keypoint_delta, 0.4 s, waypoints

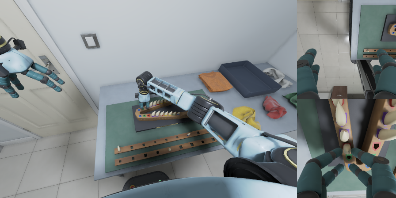R -32 607 416, -6 100 -4, 21 -3 -98, 15, tips 19 -15 131, 19 16 131, -19 13 131, -19 -13 130. L -380 281 268, 0 100 0, 98 0 21, 112, tips 19 66 131, 19 -66 131, -19 -66 131, -19 66 131. Base. Head -12 52. Camera 711, 0 79 61, 100 0 0

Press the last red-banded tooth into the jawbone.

R481467465492501501511501493t500496500i500503500m500505500r500494500 L500500500500500500500500500 B501500500
